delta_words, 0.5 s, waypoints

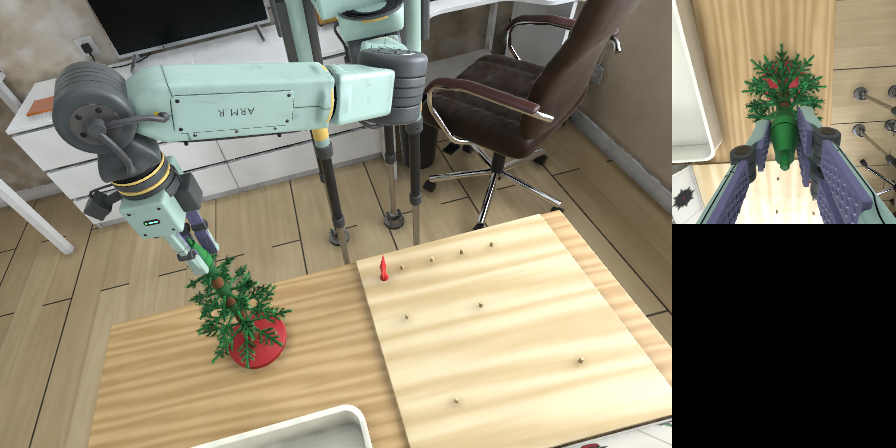R -265 428 338, 0 100 0, -13 0 99, 24. Camera 718, -11 75 65, 99 15 0

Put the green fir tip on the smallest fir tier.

R right 0 cw 65 close 24
